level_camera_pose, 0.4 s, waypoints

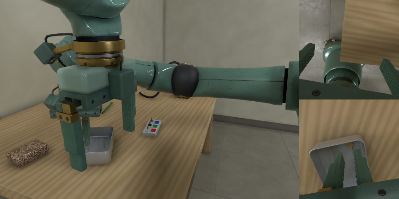R -176 268 449, -1 100 -1, -100 -1 -9, 18. L -68 165 278, 0 100 0, 47 0 88, 110. Camera 332, 0 33 94, 100 1 0
R456567362499600499400499491018 L483541320500600500547500588110

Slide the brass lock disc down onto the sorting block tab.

R456580362499600499400499492018
